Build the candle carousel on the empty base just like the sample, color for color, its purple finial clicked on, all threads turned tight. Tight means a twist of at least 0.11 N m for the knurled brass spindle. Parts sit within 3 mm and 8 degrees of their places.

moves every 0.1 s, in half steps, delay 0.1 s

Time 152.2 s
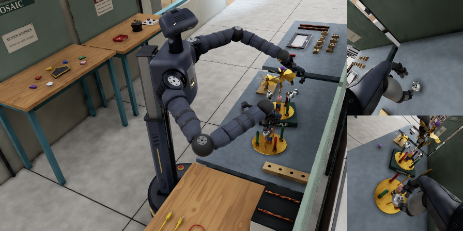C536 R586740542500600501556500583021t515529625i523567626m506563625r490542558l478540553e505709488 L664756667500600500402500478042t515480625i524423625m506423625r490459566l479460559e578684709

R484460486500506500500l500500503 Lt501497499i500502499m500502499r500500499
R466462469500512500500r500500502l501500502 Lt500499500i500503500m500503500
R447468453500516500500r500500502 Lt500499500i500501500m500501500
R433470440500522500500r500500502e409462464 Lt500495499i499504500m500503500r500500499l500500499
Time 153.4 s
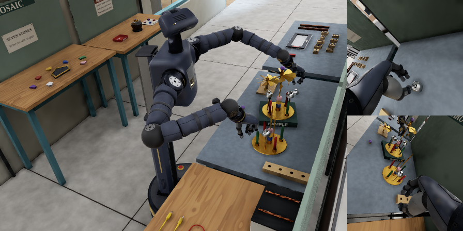C536 R552720513501600500583500556024t515527625i523566626m506565625r490541565l478539559e458684479 L664756667500600500402500478019t515469624i524435625m506435625r490460565l479461559e578684709

R495498496499502502500
Lm500499500
hold
L498502499
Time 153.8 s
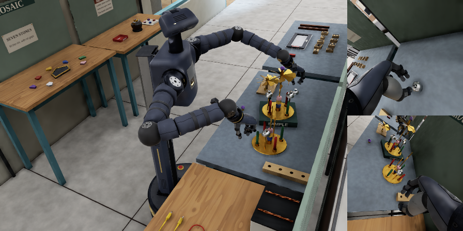C536 R551719512500600499584500555024t515527625i523566626m506565625r490541565l478539559e455681480 L664756667500600500402500478023t515472624i524434626m506434625r490459566l479461560e578684709

L498518499
L500534500502502501500
L500544500
L500542500500500500500
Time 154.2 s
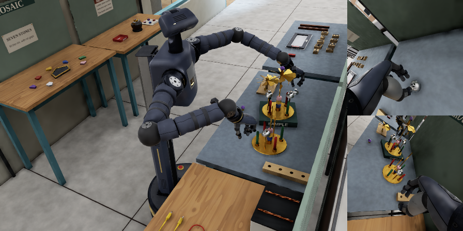C536 R551719512500600499584500555024t515527625i523566626m506565625r490541565l478539559e455681480 L664760667500600500402500479023t515472624i524434626m506434625r490459566l479461560e578685708

L499532502
L500520500
hold
L500502500
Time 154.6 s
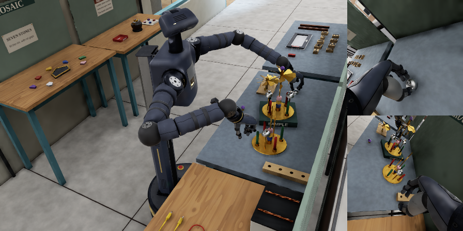C536 R551719512500600499584500555024t515527625i523566626m506565625r490541565l478539559e455681480 L664767667500600500402500479023t515472624i524434626m506434625r490459566l479461560e579689707

hold
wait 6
Lt500495500i500507499m500504500
hold
Li500506499m500504500
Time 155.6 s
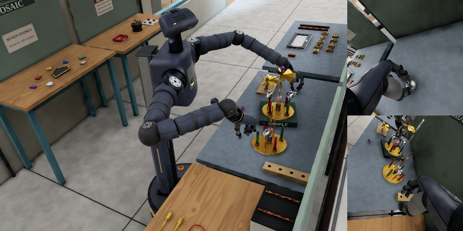C536 R551719512500600499584500555024t515527625i523566626m506565625r490541565l478539559e455681480 L664767667500600500402500479018t515470624i524438625m506436625r490459566l479461560e579689707

Lt500496500i500504500m500504500
Lt500496500i500504500m500504500
Lt500496500i500504500m500504500
Lt500501500i500499500m500504500
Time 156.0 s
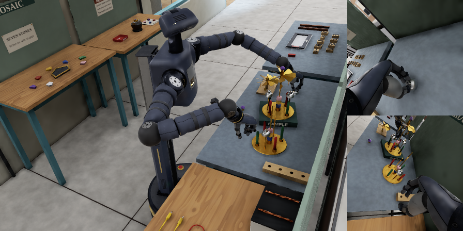C536 R551719512500600499584500555024t515527625i523566626m506565625r490541565l478539559e455681480 L664767667500600500402500479010t515466624i524442625m506440625r490459566l479461560e579689707

Lm500504500
Lm500505500
Lm500505500
Lt500497500i499501500m500500499
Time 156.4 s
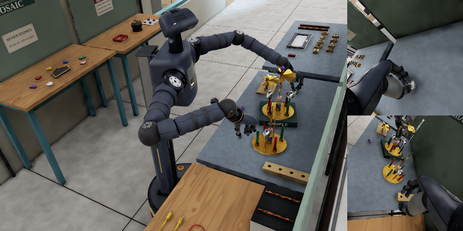C536 R551719512500600499584500555024t515527625i523566626m506565625r490541565l478539559e455681480 L664767667500600500402500479009t515467625i524441625m506446625r490459566l479461560e579689707

Lt501491498i499503499m500501499r500500498l500500498
L500492500t500493498m500500499r500500497
L500478500t500494498i500504499m500503499r500500497l501500497
L499462488499500502500t500494498r500500497
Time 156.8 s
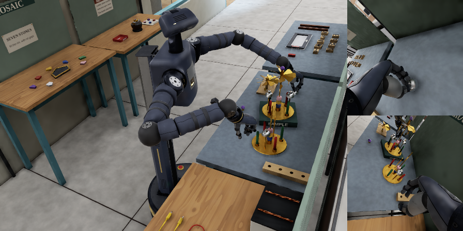C536 R551719512500600499584500555024t515527625i523566626m506565625r490541565l478539559e455681480 L664766667500600500402500479006t515465624i524441625m506445625r490459564l478461558e579689707

L497448468500502504500t500493498i499505499m499504498r500500497l501499498e507470490
L497440441498506508500r500500497l500499498
L495438416499508513500t501492498r500500497l500500498
L491442401500510513500l500500498
